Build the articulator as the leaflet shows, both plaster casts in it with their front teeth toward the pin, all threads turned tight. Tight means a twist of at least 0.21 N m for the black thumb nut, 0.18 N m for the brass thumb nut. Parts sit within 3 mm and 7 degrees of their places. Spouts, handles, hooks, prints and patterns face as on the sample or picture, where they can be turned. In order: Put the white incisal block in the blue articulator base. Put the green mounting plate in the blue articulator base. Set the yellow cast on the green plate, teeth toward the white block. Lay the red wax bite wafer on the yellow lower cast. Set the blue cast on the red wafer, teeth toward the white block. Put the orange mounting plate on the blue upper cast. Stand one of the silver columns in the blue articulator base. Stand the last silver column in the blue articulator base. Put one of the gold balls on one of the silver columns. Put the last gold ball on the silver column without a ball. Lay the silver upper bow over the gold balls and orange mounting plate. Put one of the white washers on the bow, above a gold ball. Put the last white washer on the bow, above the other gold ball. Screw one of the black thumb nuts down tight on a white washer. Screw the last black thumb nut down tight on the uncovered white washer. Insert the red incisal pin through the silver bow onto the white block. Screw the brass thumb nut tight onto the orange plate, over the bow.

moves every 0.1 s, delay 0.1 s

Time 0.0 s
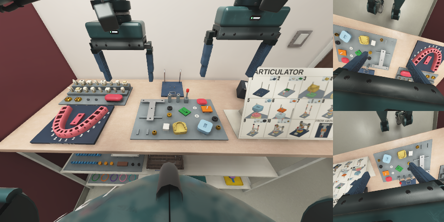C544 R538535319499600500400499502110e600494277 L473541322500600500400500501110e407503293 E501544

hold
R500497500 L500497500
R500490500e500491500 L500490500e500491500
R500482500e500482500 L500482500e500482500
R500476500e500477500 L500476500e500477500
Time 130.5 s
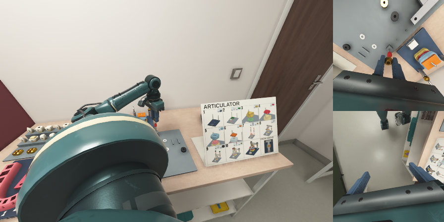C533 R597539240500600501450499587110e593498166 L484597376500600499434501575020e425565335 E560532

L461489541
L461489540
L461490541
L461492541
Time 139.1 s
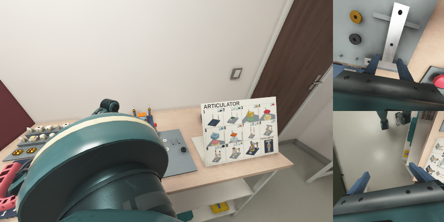C533 R597539240500600501450499587110e593498166 L436618357499600499402499480048e409584290 E560532

hold
L500505500
L500510500
L500513500
L500513501
L500510500
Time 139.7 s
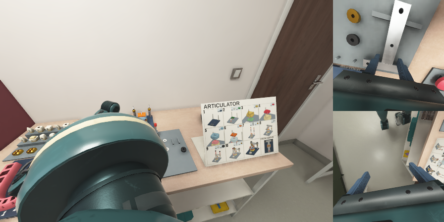C533 R597539240500600501450499587110e593498166 L436621357499600499402499480048e410585289 E560532

L500505500
hold
hold
L500500500500500500478
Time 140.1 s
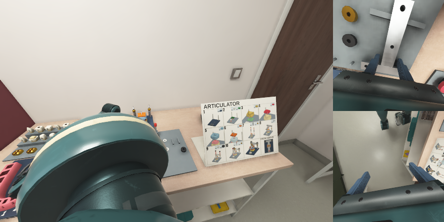C533 R597539240500600501450499587110e593498166 L436624357499600499402499480048e410586289 E560532

hold
hold
hold
hold
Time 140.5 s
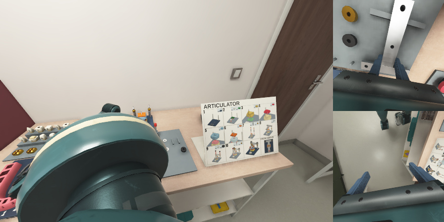C533 R597539240500600501450499587110e593498166 L436624357499600499402499480033e410586289 E560532

hold
hold
L500500500500500500490
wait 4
L500494501
L501486503
L505475513
L509468524
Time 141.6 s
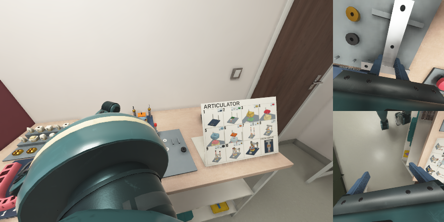C533 R597539240500600501450499587110e593498166 L437620358499600499402499480033e410585290 E560532

L512466535
L513469541
L514471545
L515474546
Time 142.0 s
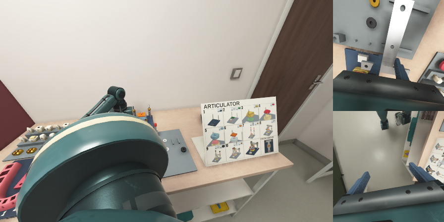C533 R597539240500600501450499587110e593498166 L441607373499600499402499480033e412580307 E560532

L516476547501501500500
L515479547
L515481548e520468539
L516483549
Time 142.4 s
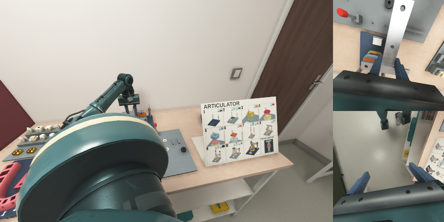C533 R597539240500600501450499587110e593498166 L448598392499600499402499480033e419570326 E560532

L517488550
L515495546
L511505534
L506512520
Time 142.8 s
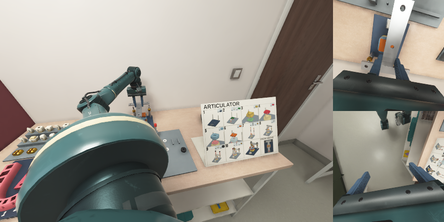C533 R597539240500600501450499587110e593498166 L454594412499600499402499480033e430556341 E560532

L502512509
L500507503
hold
L500501499
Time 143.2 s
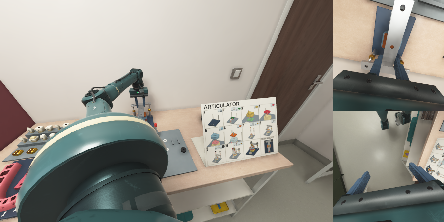C533 R597539240500600501450499587110e593498166 L455598416499600500402499480033e434552344 E560532

hold
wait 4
L499501500
L499503499
L499504499
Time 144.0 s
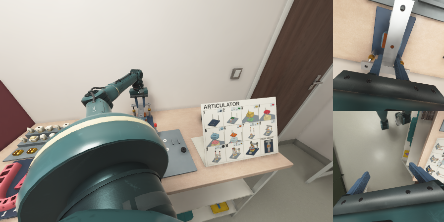C533 R597539240500600501450499587110e593498166 L455599415499600500402499480033e434552344 E560532

L500504500
L500505500
L500505500
L500505499
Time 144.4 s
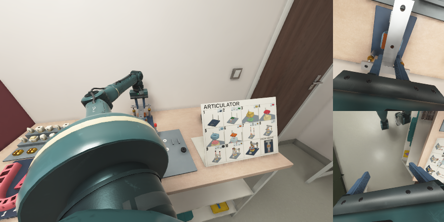C533 R597539240500600501450499587110e593498166 L455601415499600500402499480033e433552344 E560532

L500504500
L500505500
L500505500
L500505499
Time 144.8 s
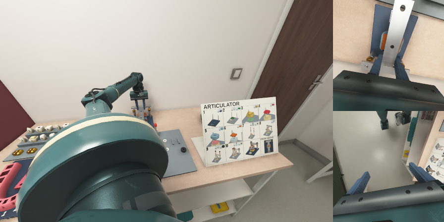C533 R597539240500600501450499587110e593498166 L455603415499600500402499480033e433553344 E560532

L500504500
L500503501
L500501502
L500500501
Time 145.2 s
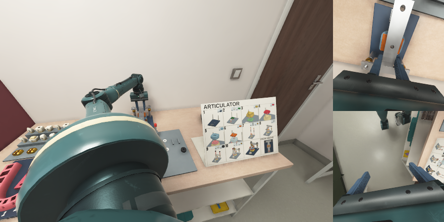C533 R597539240500600501450499587110e593498166 L455605416499600500402499480033e433553344 E560532

L500500498
L500500497
L498500498
L498499500
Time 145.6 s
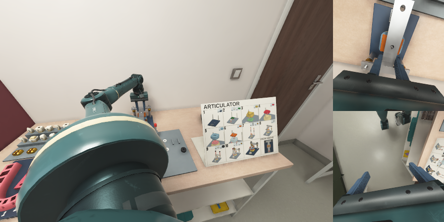C533 R597539240500600501450499587110e593498166 L455605415499600500402499481033e433553343 E560532

L500500500499500500500
L502500501
L502501501
L500502500
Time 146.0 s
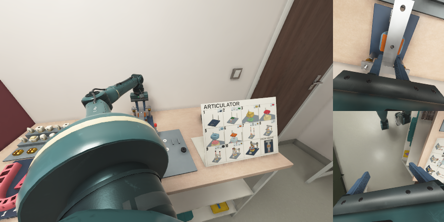C533 R597539240500600501450499587110e593498166 L455605415499600500402499481033e433553344 E560532

L499504499
L499505499
L500503500
hold
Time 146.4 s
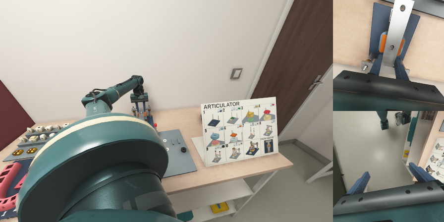C533 R597539240500600501450499587110e593498166 L455607415499600500402499481033e433553344 E560532

hold
L500501500500500500512
hold
hold
hold
